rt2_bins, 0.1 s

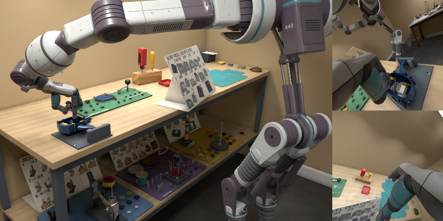R 597 68 567, 0 0 -100, 100 0 0, 119, tips 21 -14 152, 30 130 154, 6 130 155. L 324 795 74, -6 -27 -96, 20 94 -27, 0, tips 29 -54 100, 26 -60 154, 8 -54 93. Base. Camera -923 989 584, 83 -42 -37, -44 -90 3

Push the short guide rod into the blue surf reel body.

0 128 128 128 128 128 128 0 128 128 128 128 128 128 128 128 128 126 133 128 120 129 128 255 128 128 128 128 128 128 128 128 128 128 128 128
